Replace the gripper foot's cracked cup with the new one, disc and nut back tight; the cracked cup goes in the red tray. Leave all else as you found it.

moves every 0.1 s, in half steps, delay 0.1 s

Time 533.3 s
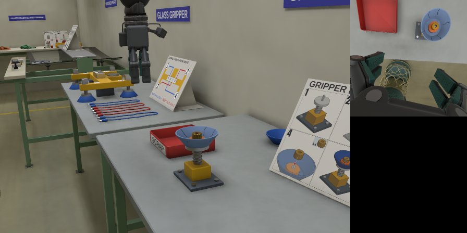C516 R476546500500600499516499401112e376448447

hold
R500494500
R500484500e500484500
R500468500e500466500
R498456501e500456500
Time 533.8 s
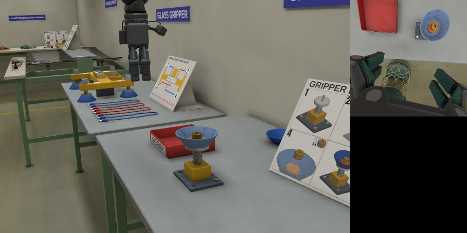C516 R476544500500600499516499401112e376447447

R498448501e497456499
R500448500e497458499
R500456500e500460500
R500462500e503460501
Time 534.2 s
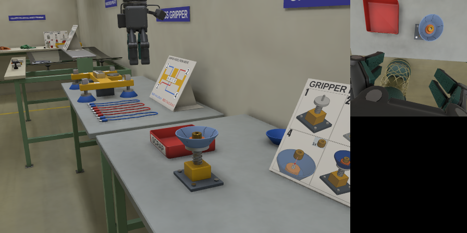C516 R476532500500600499516499401112e375436447

R501460502e503458501
R500456500e500458500
R498458501e500458500
R498462501e500458500
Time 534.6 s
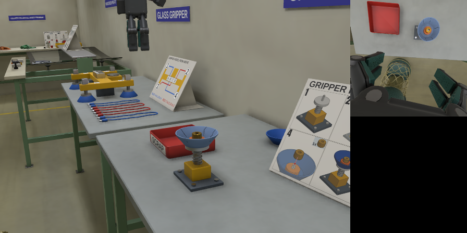C516 R476524500500600499516499401112e375429447

R500470500e504458502
R500482500e504472502
hold
hold
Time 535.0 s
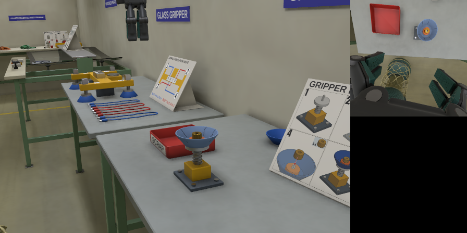C516 R476519500500600499516499401112e376421447

hold
hold
R503502501500500500489
R517518497500506500500
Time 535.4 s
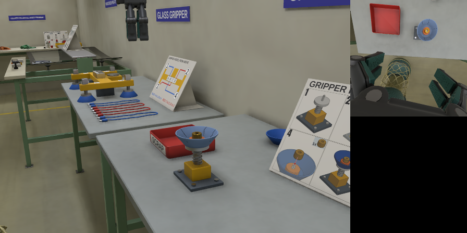C516 R476519500500600499516499401110e376421447

R533538493500512500471
R549556488500520500500
R559568487500526500472
R561572486500530500500
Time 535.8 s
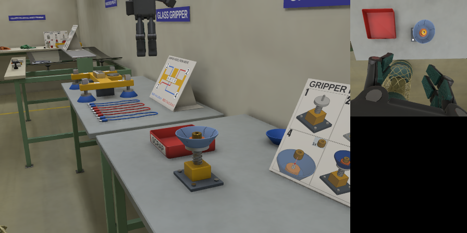C516 R484528498499600499505499400078e382423450

R562574488502532499473
R563574485501534497500
R561574486499534498489
R561574486499534498500
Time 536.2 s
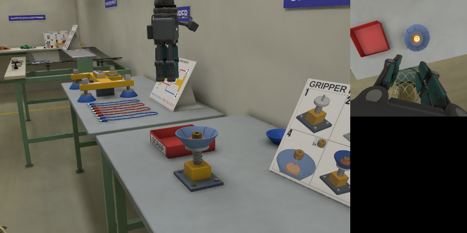C516 R499546494499600500478499403039e399431460

R561574486501534497500
R557576486501532497500
R553574488502528499500
R539562492500520500500
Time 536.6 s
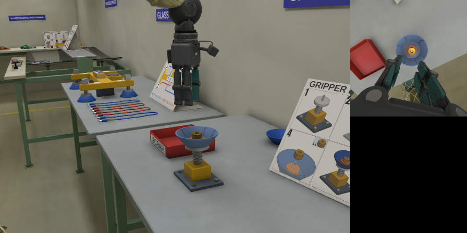C516 R511562491499600500456500410040e413441466

R525546495499514498500
R509524500
R500506500
hold
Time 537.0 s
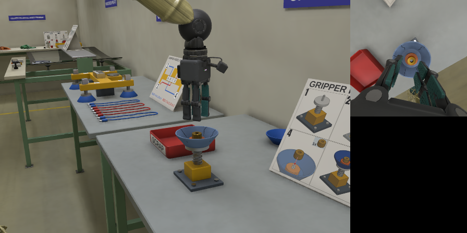C516 R515569491500600500450500413040e417444468

hold
R500522493
R501546486
R501558486
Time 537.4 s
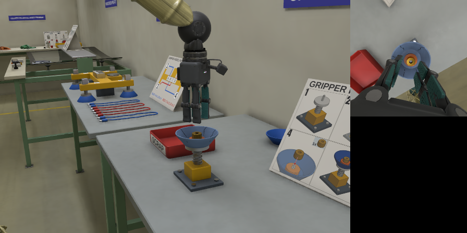C516 R515574489500600500450500413040e419446468

R502556492
R499540498
R498524501
R498510501
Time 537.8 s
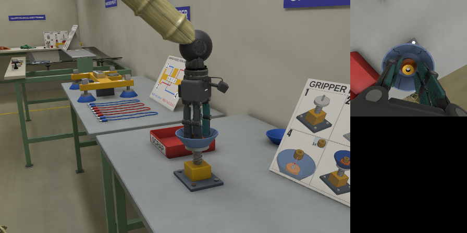C516 R515583488500600500451500413040e423449468

R500504500
hold
R500498500500500500460
hold
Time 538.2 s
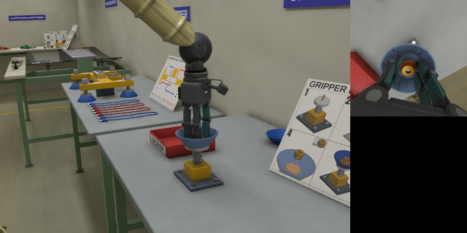C516 R515583488500600500451500413040e423449468

hold
hold
R497500499500496500500
R499500498500478500500
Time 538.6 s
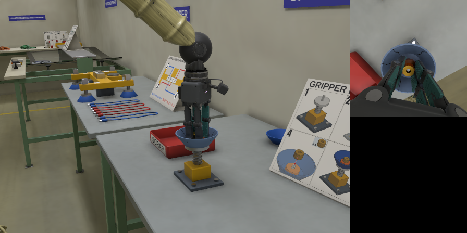C516 R515583488500600500451500413025e423449468

R499500498500454500500
R499500498500422500500
R499500498500400500500
R499500498500390500500
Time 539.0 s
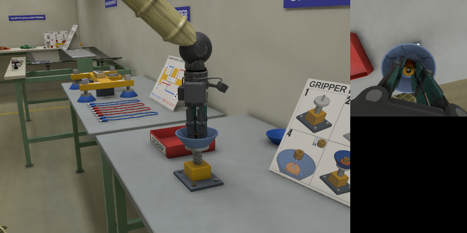C516 R515583489500600500501500400025e427449457

R499500498500388500500
R498500497502386499500
R500500496502386499500
R500500496500388500500e533526408
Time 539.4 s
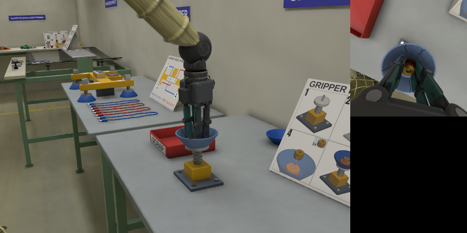C516 R515583489500600500575500434024e433451439

R500500496500388500500
R500500496500388500500
R500500496500388500500
R501500495500388500500
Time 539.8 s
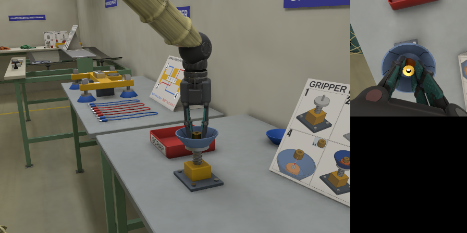C516 R515583489500600500599500511024e439458422

R501498495500388500500
R501498495499388498500
R501498495501388497500
R501498495502388499500e524550438
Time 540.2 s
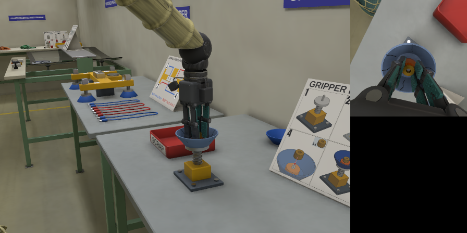C516 R515583489500600500559500581024e444467410

R501498495502394499500
R503498494502432499500
hold
hold
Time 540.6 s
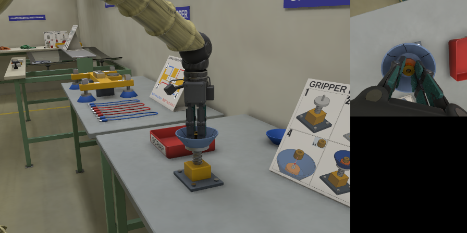C516 R515583489500600500513500599024e447473403

hold
R500500500500500500500
hold
hold
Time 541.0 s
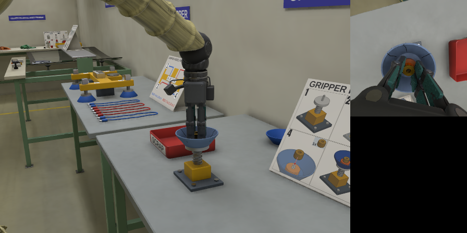C516 R515583489500600500513500599024e447473403

hold
R500500500
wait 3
R502500499500546500514
R501500497500592500510
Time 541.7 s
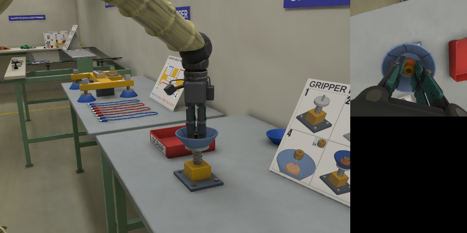C516 R515583489500600500516500599024e447473403

R502498499500612500500
R500498500500612500500e476456551
R500498500500612500500
R498500501501612502500
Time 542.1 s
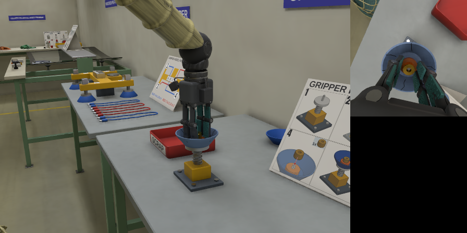C516 R515583488500600500589500546035e442462416

R499498503500612500500
R501498502500612500500
R498498501500612500500
R500498500501610502500e473472570
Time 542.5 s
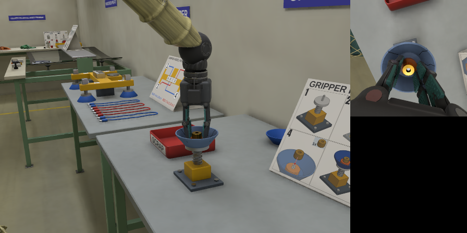C516 R515583488500600500594500465035e435454432

R500500500501610502500
R501500502500612500500
R498500501498612501500
R499498503499610503500
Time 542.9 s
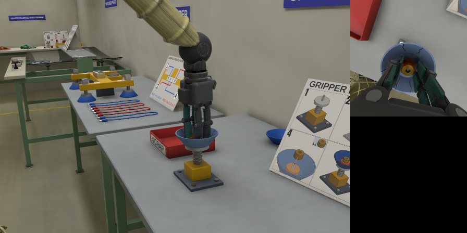C516 R515583488500600500536500407035e429449449

R500500500501610502500
R500502500500612500500
R498500501500612500500
R498500504500610500500
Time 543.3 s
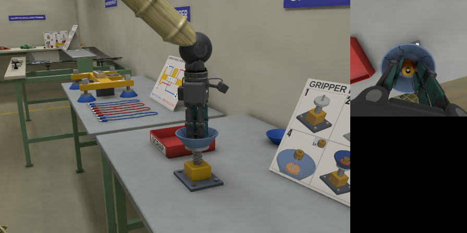C516 R515583488500600500455500411035e423449467

R500500500501602502500e480510569
R502500499501596502500e490508538
R502500499500592500500e496504514
R499500498500592500500e498500504
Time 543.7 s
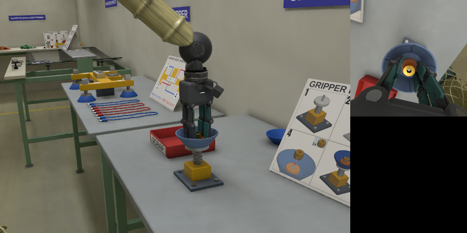C516 R515583488500600500406500465035e421451477

R498498501501592502500e501498495
R498500501501594502500e501500495
R500500500500588500486e500500500
R500500500500524500500e507494475
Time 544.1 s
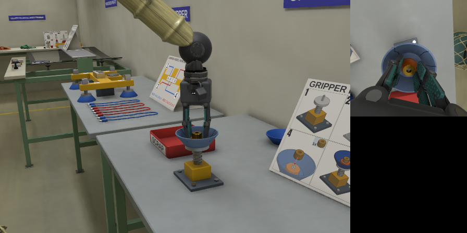C516 R515583488500600500405500532031e420450477

R498498501500442500500
R500498500500398500500e524490417
R500498500499388498500
R500498500499386498500
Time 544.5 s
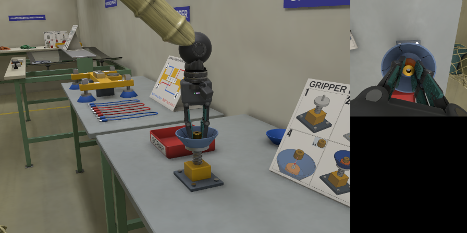C516 R515583488500600499404500473025e425449463

R500498500500388500500e532504406
R500498500503388501500
R502498499503388501500
R500498500500390500500
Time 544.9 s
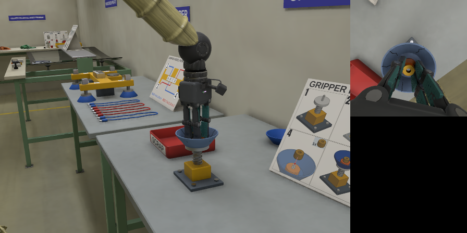C516 R515583489500600500456500410025e431450444

R500498500500390500500
R501498497502388499500e532528410
R502498499502388499500
R501498497500388500500
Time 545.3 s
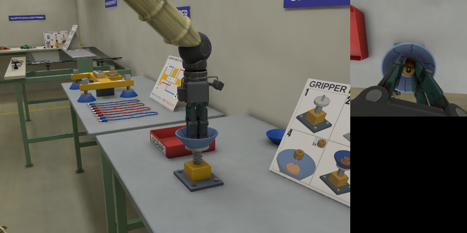C516 R515583489500600500537500407025e437456427

R502498499500388500500e530542423
R501498497500390500500
R500498496502390499500
R501498497500388500500e524546438
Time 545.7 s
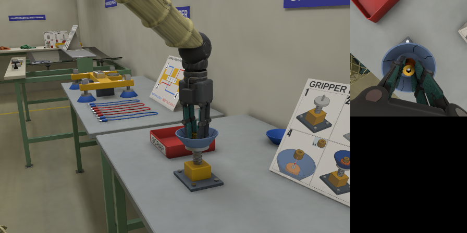C516 R515583489500600500594500465025e443464413

R501498497500388500500
R501498497500388500500
R500498496500390500500e519546452
R500498496499390498500
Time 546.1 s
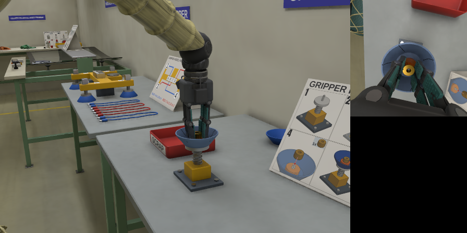C516 R515583489500600500589500547025e448474402

R501498497499388498500
R501498497500390500500e517544465
R500498496500394500500
R500498496500424500500
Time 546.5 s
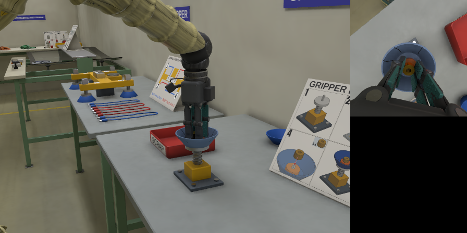C516 R515583489500600500526500596025e451483395

R500498496500468500500
R501498497500494500500
hold
R500500500500500500500
hold
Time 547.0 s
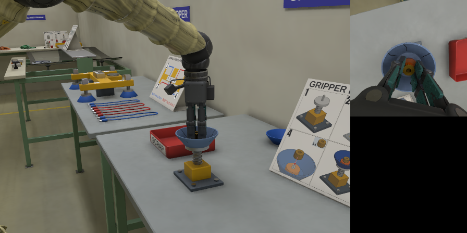C516 R515583489500600500511500599025e452485394

hold
hold
hold
R500500500500500500500
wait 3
R500500500500546500514e483454531
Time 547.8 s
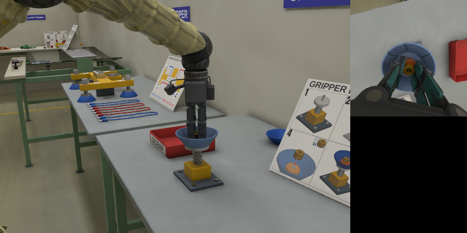C516 R515583489500600500511500599025e452485394

R499498498500588500510
R499498498500608500500
R497500499500612500500
R500500500500612500500
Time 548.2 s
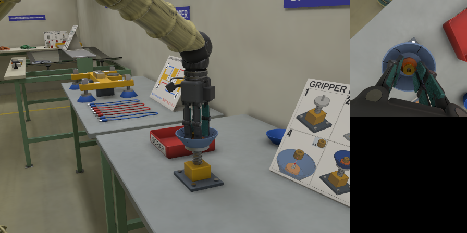C516 R515583489500600501567499574035e447472403

R499498503499612503500e479456549
R499498503501612502500
R498500501500612500500
R498500501498612501500e475458561
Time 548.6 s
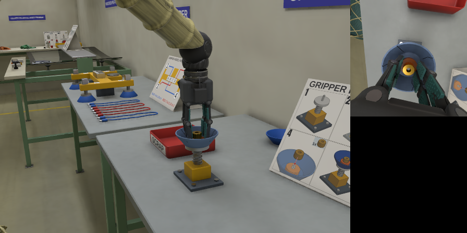C516 R515583488500600501600500500035e442462415

R499498503501612502500
R501498502501612502500
R500500500500610500500
R498498501498610501500
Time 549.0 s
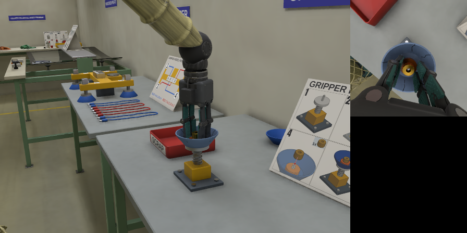C516 R515583488500600501567501425035e436454429

R498500501501612502500e472474576
R501498502500612500500
R500500500500610500500e472482580
R499500503500610500500
